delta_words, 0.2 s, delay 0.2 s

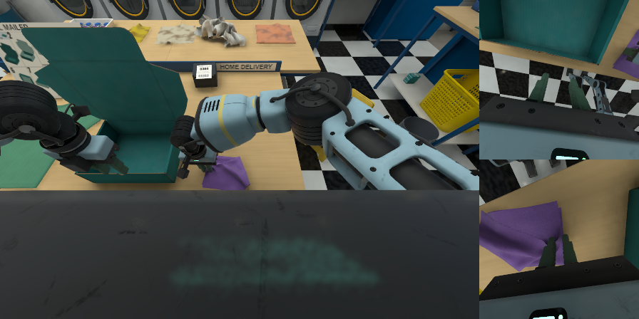R -122 537 269, 9 100 0, -99 9 8, 14. L -341 390 193, -1 100 0, 100 1 -2, 41. Base. Head 0 60. Camera 560, 0 87 50, 100 0 0

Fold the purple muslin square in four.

R left 9 away 1 tipleft 2 open 3 B500500500
